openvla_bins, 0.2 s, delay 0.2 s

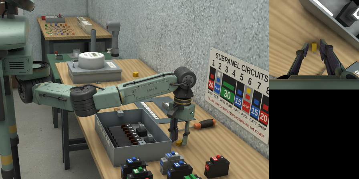R 170 188 1326, -3 94 34, -78 -24 58, 36. Base. Camera 1473, 3 -94 -34

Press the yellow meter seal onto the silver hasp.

128 128 128 128 128 128 76 128 128 128
